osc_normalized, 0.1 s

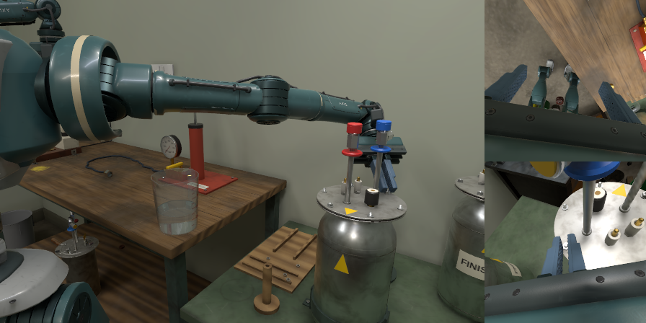R 47 -789 983, -79 9 -61, 10 100 1, 10. L 483 27 1175, 0 0 -100, 0 -100 0, 110. Base. Camera -553 -408 1231, 95 -11 -29, -11 -99 0

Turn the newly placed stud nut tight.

[0.001, 0.004, 0.000, 0.000, 0.000, 0.000, 0.64, 0.000, 0.000, 0.000, 0.000, 0.000, 0.000, -1.00, 0.000, 0.000, 0.000]
